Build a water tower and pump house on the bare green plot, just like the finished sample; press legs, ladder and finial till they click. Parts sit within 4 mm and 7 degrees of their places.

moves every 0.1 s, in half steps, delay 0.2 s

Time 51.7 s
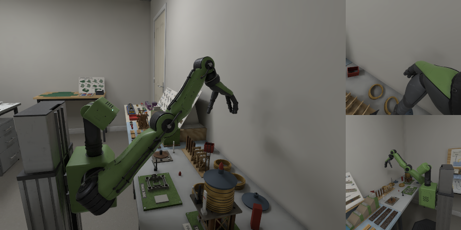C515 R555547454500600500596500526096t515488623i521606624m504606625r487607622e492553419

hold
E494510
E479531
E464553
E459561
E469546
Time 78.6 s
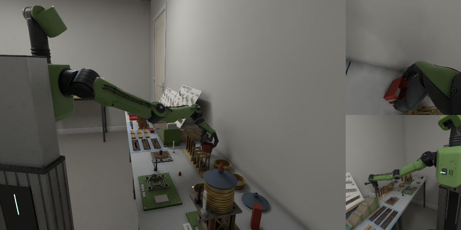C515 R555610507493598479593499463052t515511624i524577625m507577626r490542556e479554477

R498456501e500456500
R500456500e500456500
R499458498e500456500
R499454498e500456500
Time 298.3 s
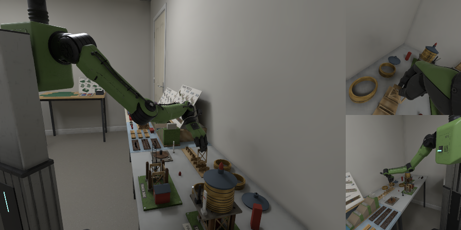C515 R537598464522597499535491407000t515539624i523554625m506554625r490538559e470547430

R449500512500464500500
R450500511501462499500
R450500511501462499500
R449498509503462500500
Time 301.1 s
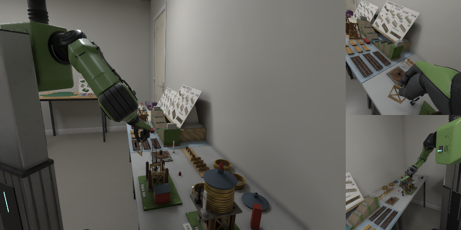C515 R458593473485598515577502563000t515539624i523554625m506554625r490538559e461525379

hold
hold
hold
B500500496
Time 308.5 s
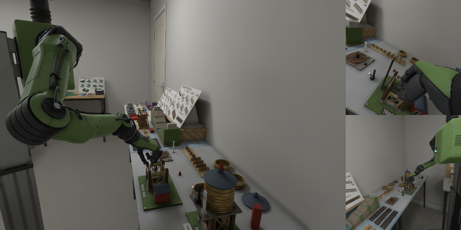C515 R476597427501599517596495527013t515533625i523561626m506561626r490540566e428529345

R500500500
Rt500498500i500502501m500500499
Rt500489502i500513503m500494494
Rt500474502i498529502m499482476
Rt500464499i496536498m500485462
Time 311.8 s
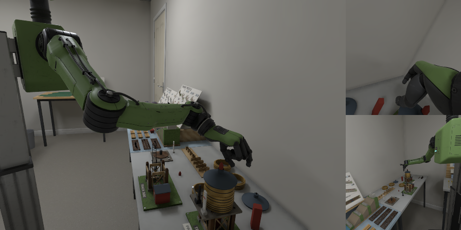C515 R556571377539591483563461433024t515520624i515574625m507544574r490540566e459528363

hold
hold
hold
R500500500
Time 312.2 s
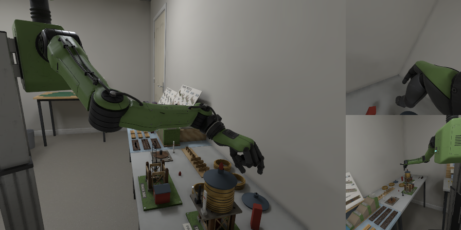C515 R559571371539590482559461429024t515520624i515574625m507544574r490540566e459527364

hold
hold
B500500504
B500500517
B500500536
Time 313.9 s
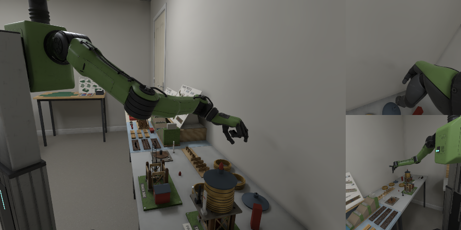C515 R569571427542590493576460448024t515520624i515574625m507544574r490540566e475527393

R500500500
hold
hold
hold
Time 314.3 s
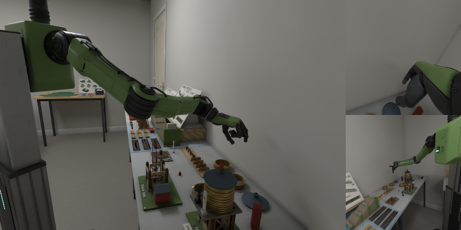C515 R569571427542590493576460448024t515520624i515574625m507544574r490540566e475527393

R502498491500508500500
R503496482503516500500
R506496472506524499500
R508494463506528499500
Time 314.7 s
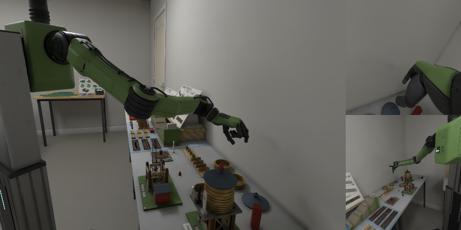C515 R569571425542590492573461444024t515520624i515574625m507544574r490540566e476528394

R507492458506532499500
R507492455507536500500
R508492453507536500500
R508492453507536500500
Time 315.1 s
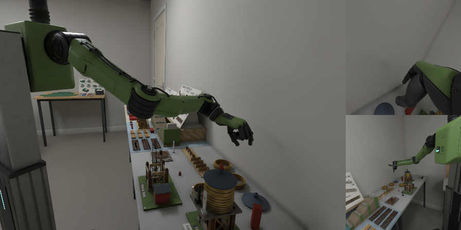C515 R571570417539591487558464427024t515520624i515574625m507544574r490540566e477528397

R506492452508536499500
R506490452510536500500
R506490452510536500500
R505490451510536500500
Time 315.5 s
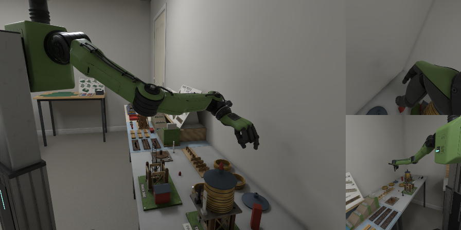C515 R573568405534592483533471410024t515520624i515574625m507544574r490540566e480526403

R503490450510534500500
R502490448511534498500
R500490447512534497500
R498488446514534498500
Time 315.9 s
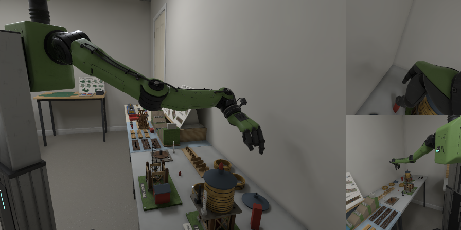C515 R574567396531594483513478403024t515520624i515574625m507544574r490540566e484522408

R497488445515532497500
R494488445514532495500
R492488448514530495500
R491490453512526494500
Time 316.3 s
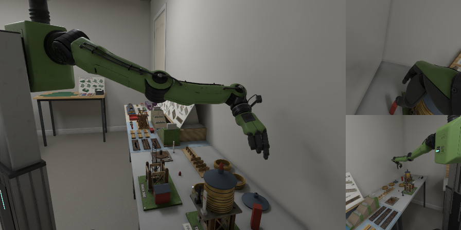C515 R573564383529595486485490402024t515520624i515574625m507544574r490540566e488515411

R492492464509520494500
R494496478508514496500
R496496489
R498498496
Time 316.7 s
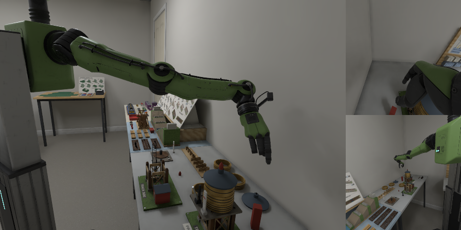C515 R572563377531595489473498404024t515520624i515574625m507544574r490540566e490509412

hold
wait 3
R499506502e500508500
R500518500e500518500
R500530500e500532500
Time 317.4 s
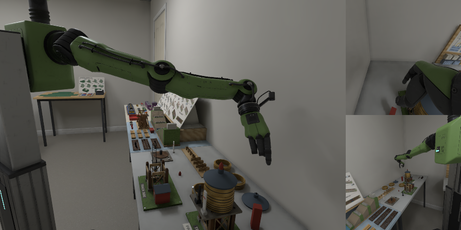C515 R572563376531595489472498404024t515520624i515574625m507544574r490540566e490509412

R500540500e500542500
R500550500e499548502
R500556500e499550502
R500552500e499548502
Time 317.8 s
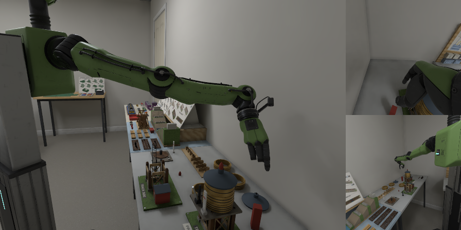C515 R572572376531595489472498404024t515520624i515574625m507544574r490540566e490518412

R500546500e500546500
R500544500e500546500
R500544500e500546500
R500546500e500546500
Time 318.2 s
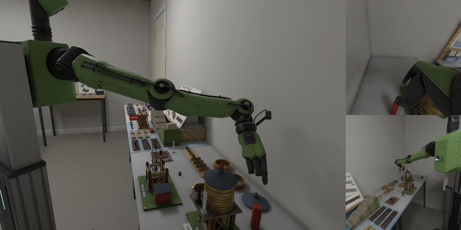C515 R572582376531594489472498404024t515520624i515574625m507544574r490540566e490528412

R500546500e500546500
R499544502e500546500
R500544503e500546500
R502546501e500546500
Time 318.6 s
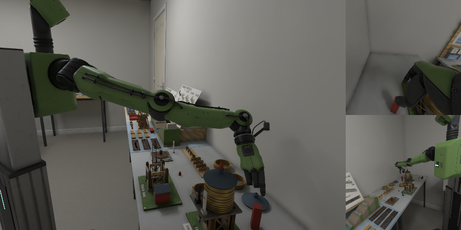C515 R571592376531594489472498404024t515520624i515574625m507544574r490540566e490538412

R500544500e500546500
R500534500e500542497
R500520500e500530497
R500508500
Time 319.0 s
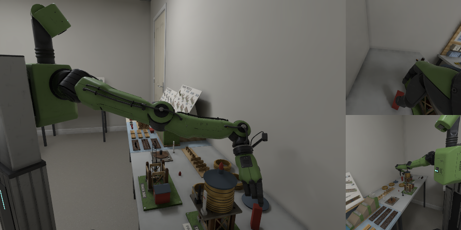C515 R572601376531595489472498404024t515520624i515574625m507544574r490540566e490547412

hold
hold
hold
hold
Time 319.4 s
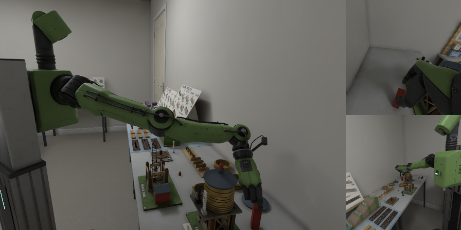C515 R572603376531595489472498404024t515520624i515574625m507544574r490540566e490549412

R499512502498502499500
R498522503498502496500
R498526503
R499524502500500497500
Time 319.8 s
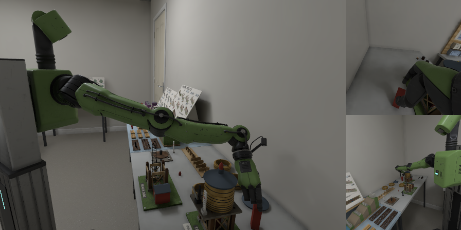C515 R571605376532594488472498404024t515520624i515574625m507544574r490540566e490550412

R499516502
hold
hold
hold
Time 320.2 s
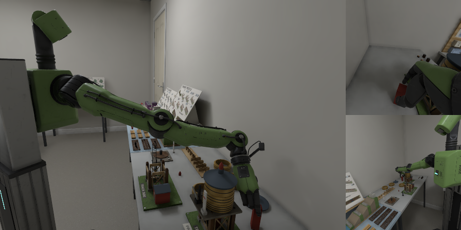C515 R571609377533594488472498404024t515520624i515574625m507544574r490540566e489552413

hold
Rt500505500i500497500
Ri500496500
Rt500505500i500496500
Rt500504500i500496500
Rt500504500i500496500
Rt500504500i500496500
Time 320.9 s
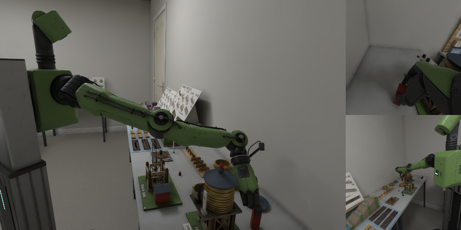C515 R571609377533594488472498404015t515526624i515569625m507544574r490540566e489552413

Rt500504500i500496500
Rt499504500i500496500
Rt500502499i500498499
Rt500506498i501494498m500499499r500500498
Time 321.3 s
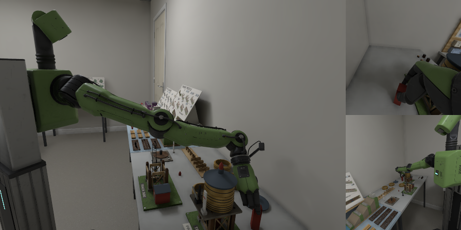C515 R571608377533594488472498404010t515529625i515566626m507544574r490540566e489551413

Rt501509497i502491497m500500497r500500497
Ri501491498r500500497
Rt501509498m500500497r500500497
Rm500500497r500500497
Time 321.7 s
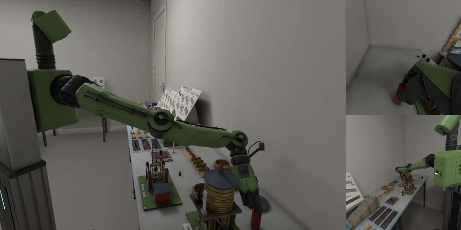C515 R571609377533594488472498404009t515530624i516565625m507544571r490540563e489552413

Rm500500497r500500497
Rr500498499
Rr500498499
hold
Rr500499499
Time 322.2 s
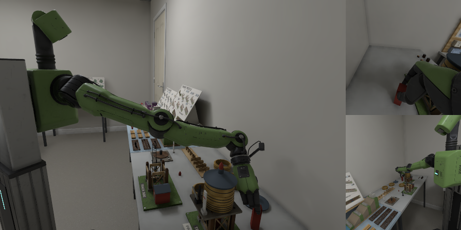C515 R571609377533594488472498404009t515530624i515565625m507544568r490538559e489552413

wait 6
R500496500
R500490500e500492500
R500480500e500480500
R498470499e500470500
R497462500e500462500
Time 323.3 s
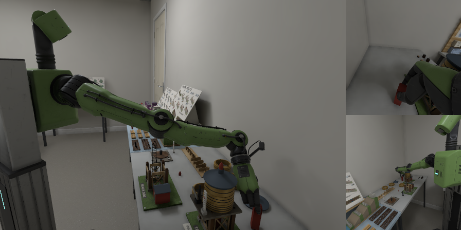C515 R572606377533594488472498404009t515530624i515565625m507544568r490538559e489550413

R499454502e500456500
R499446502e501454498
R500446500e501452498
R498448499e501454498
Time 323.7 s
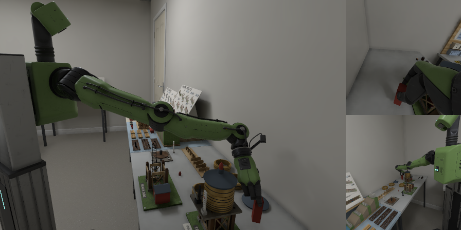C515 R571597377533594488471498404009t515530624i515565625m507544568r490538559e489541413

R497450500e500454500
R499454502e500456500
R499456502e500456500
R497456500e500456500
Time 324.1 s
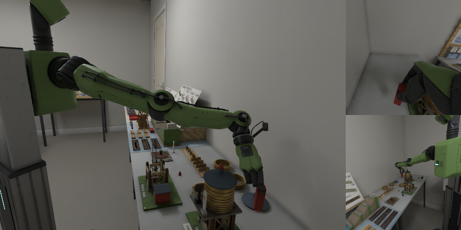C515 R572586377533594488471498404009t515530624i515565625m507544568r490538559e489530413

R498454499e500456500
R498454499e500456500
R499454502e500456500
R499450502e500454500
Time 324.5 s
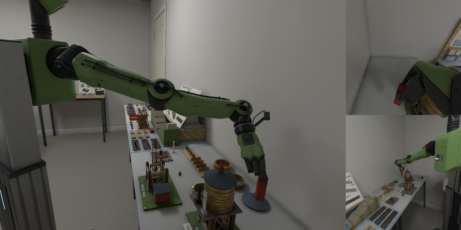C515 R571578377533594488471498404009t515530624i515565625m507544568r490538559e489520413

R499452502e500454500
R498452499e500454500
R498454499e500456500
R498452499e500456500
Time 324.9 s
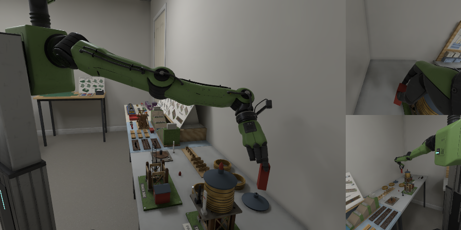C515 R572568377533594488471498404009t515530624i515565625m507544568r490538559e489510413

R499454502e500456500
R499452502e500456500
R499454502e500456500
R497458500e500456500
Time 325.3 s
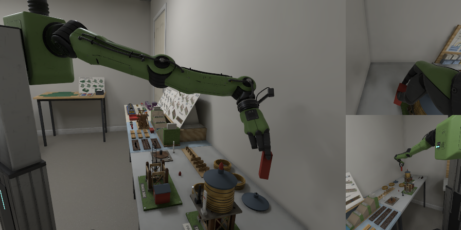C515 R572556377533594488471498404009t515530624i515565625m507544568r490538559e489500413

R497466500e499458502
R500476500e499470502
R500486500e500486500
hold
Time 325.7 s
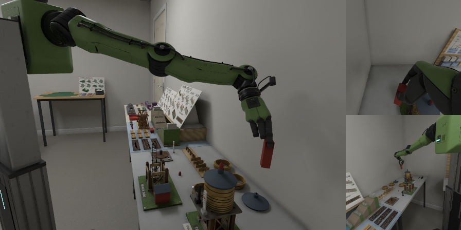C515 R571549377533594488472498404009t515530624i515565625m507544568r490538559e489492413

hold
R500498500
hold
hold
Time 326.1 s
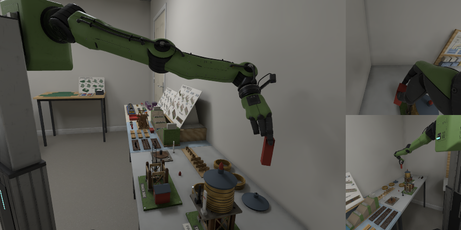C515 R571549377533594488472498404009t515530624i515565625m507544568r490538559e489492413

R499508512494494501500
R498520526489488504500
R495532539484480505500
R492536547481474505500
R486540552481470505500
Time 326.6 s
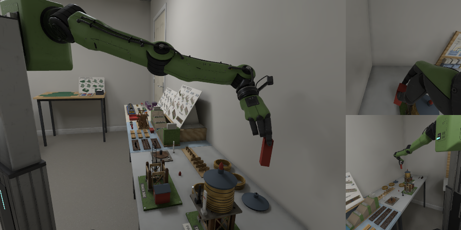C515 R571551380532593485477492403009t515530624i515565625m507544568r490538559e487498412

R481540551482468504500
R478540551485466503500
R475540549488464503500
R474538548490462503500
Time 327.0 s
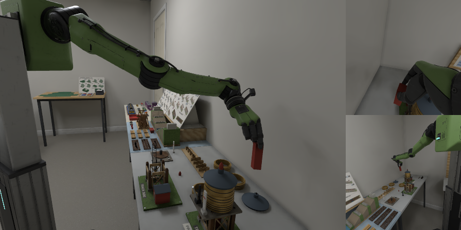C515 R568560390533592479500478403009t515530624i515565625m507544568r490538559e480509407

R472536547492462504500
R470534545495462504500
R470532543495462504500
R470530543498462503500
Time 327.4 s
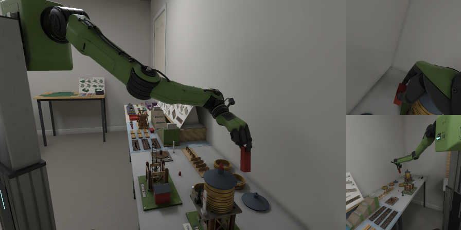C515 R562568400536591481527470408009t515530624i515565625m507544568r490538559e473514398

R468528541499462504500
R468528541501462506500
R470528540500462507500
R468528539501462508500
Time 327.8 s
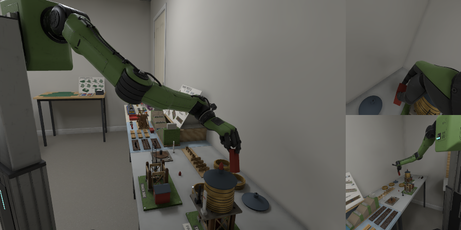C515 R555574409538592490552470420009t515530624i515565625m507544568r490538559e468515389

R467528537502462507500
R467526537502462507500
R468524539501462508500
R467526540501462508500
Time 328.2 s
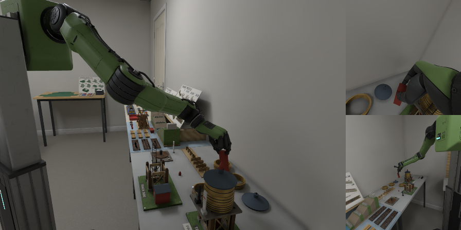C515 R548580418535594501573473438009t515530624i515565625m507544568r490538559e465513383

R465526539503462510500
R464526538503462510500
R465524536502462507500
R464524538502462507500
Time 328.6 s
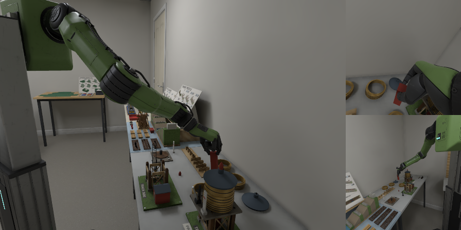C515 R541585426527596510589479461009t515530624i515565625m507544568r490538559e463512379

R462524537502462507500
R463522535504466505500
R467520530502468504500
R475516523503476502500
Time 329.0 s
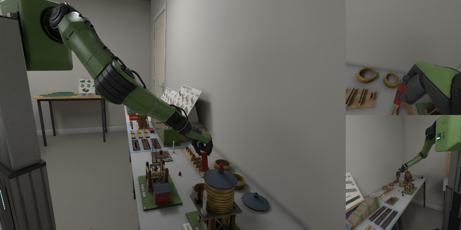C515 R533590434518597518598484487009t515530624i515565625m507544568r490538559e460513377

R482510517502482501500
R488504509
hold
R500500500502500501500
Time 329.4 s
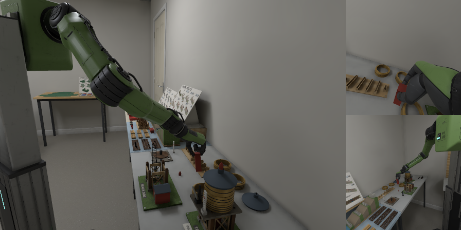C515 R528593439514597522599485503009t515530624i515565625m507544568r490538559e458514376

R500500500
hold
hold
hold
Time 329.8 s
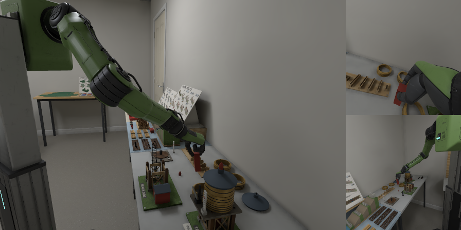C515 R528593439513597522599486503009t515530624i515565625m507544568r490538559e458514376

B500500495
B500500481
B500500463
R501498496 B500500453
B500500457
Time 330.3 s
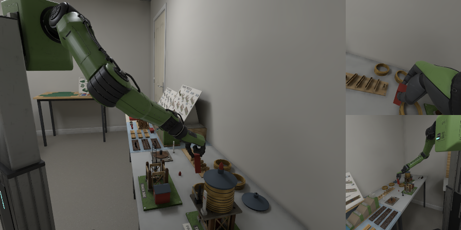C515 R528593431514597521599486498009t515530624i515565625m507544568r490538559e455514371

B500500472
R500500504
R501500507
hold
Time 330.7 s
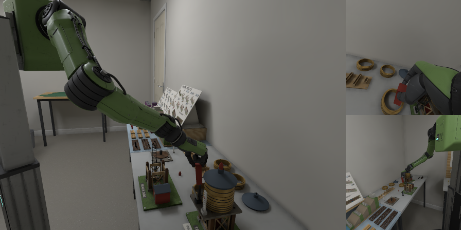C515 R527593415516596521598486489009t515530624i515565625m507544568r490538559e449513363

hold
R498500499500500500500
hold
hold
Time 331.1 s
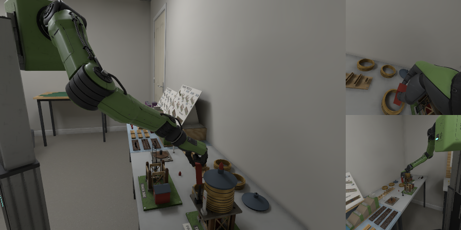C515 R527593417516597520598486489009t515530624i515565625m507544568r490538559e449514364

hold
R483490509502496501500
R462478518503492504500
R443468528505488507500
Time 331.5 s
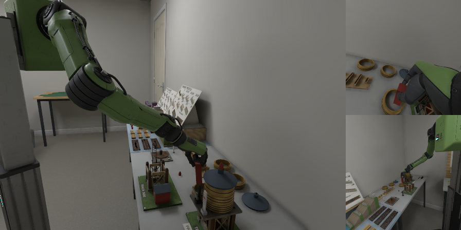C515 R525592418515597521599487491009t515530624i515565625m507544568r490538559e449513363

R429464536506484510500
R421460543505480512500
R418462548505480512500
R419470542504482514500
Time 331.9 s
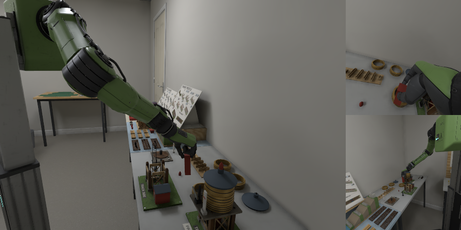C515 R512585425507596526600492501009t515530624i515565625m507544568r490538559e453501358

R423482530502484513500
R432496519500484512500
R443510507501486510500
R451524498502488508500
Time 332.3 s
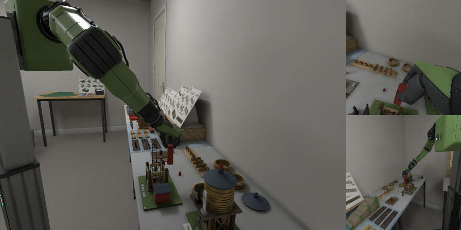C515 R496581432496596527599500513009t515530624i515565625m507544568r490538559e456493356

R461534492503490506500
R472546489505490503500
R483552490507488499500
R489550491506490497500
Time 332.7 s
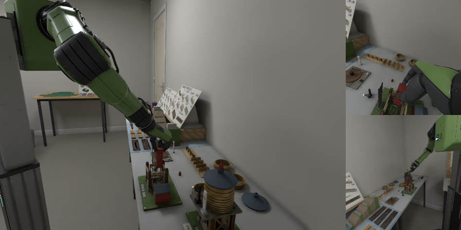C515 R487588431490595529598504521009t515530624i515565625m507544568r490538559e448500353

R494542494505494496500
R497524498504496497500
hold
hold
